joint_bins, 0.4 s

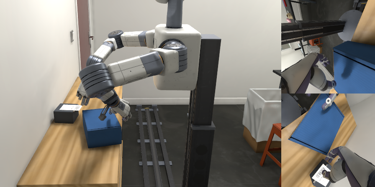R joints 82 40 -101 113 59 -67 -15, 501 -144 145, 34 -50 -80, 10 86 -50, 31, tips 15 24 124, 24 70 125, 6 70 125, -10 40 66, -22 39 59. L joints 86 37 -124 124 -77 26 41, 313 -3 120, 29 -75 -60, 92 3 40, 58, tips 16 -11 125, 23 -83 125, 6 -84 125, -10 -40 66, -21 -39 60. Torso joints 795. Base. Camera 218 1297 730, -2 -94 -35, -100 1 1

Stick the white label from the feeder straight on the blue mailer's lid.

129 138 113 140 100 137 89 83 128 128 128 128 128 128 128 128 128 128 128 128 128 128 128 128 128 128 128 128 128 129 154 128 128 128 128 128 128 128 128 128 128 128 128 128 128 128 128 128 128 128
